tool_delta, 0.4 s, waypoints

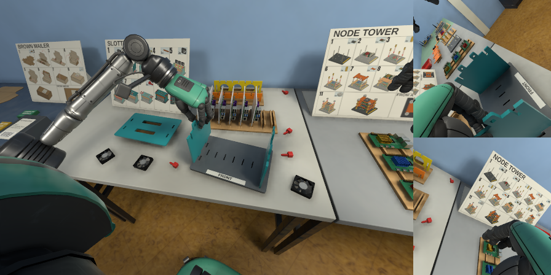R 299 166 206, 0 100 0, 46 0 89, 96, tips 15 -12 123, 21 106 124, 4 106 125, -13 107 122, -28 104 102. L -47 294 342, 11 99 11, -92 5 39, 1, tips 15 -38 124, 23 -53 126, 6 -53 125, -10 -42 56, -22 -42 51. Base. Head 28 37. Camera 1238, -6 72 69, 100 9 0

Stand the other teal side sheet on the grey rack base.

R500500500 L502500507502502500499t501488496i498506498m500505498r500500500l500500500
